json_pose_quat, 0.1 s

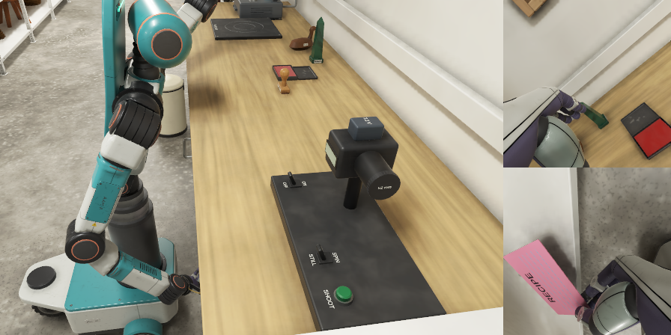R 265 -121 304, 61 80 0, 0 0 -100, 0, tips 15 42 122, 22 53 121, 4 54 122, -12 50 120, -28 52 107. L 534 324 1154, 0 0 -100, -100 0 0, 93, tips 15 10 122, 21 -103 119, 4 -105 123, -13 -106 119, -28 -102 98. Camera 237 -1065 1431, 14 80 -58, 99 -16 2
{"right": {"position": [0.265, -0.121, 0.304], "rotation": [0.670, -0.670, 0.227, -0.225], "gripper": 0.000, "thumb": [0.015, 0.042, 0.122], "index": [0.022, 0.053, 0.121], "middle": [0.004, 0.054, 0.122], "ring": [-0.012, 0.050, 0.120], "little": [-0.028, 0.052, 0.107]}, "left": {"position": [0.534, 0.324, 1.154], "rotation": [0.000, 0.707, -0.707, 0.000], "gripper": 0.093, "thumb": [0.015, 0.010, 0.122], "index": [0.021, -0.103, 0.119], "middle": [0.004, -0.105, 0.123], "ring": [-0.013, -0.106, 0.119], "little": [-0.028, -0.102, 0.098]}}

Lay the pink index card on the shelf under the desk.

{"right": {"position": [0.267, -0.122, 0.290], "rotation": [0.669, -0.671, 0.227, -0.224], "thumb": [0.015, 0.058, 0.115], "index": [0.020, 0.041, 0.116], "middle": [0.004, 0.047, 0.119], "little": [-0.028, 0.053, 0.107]}}
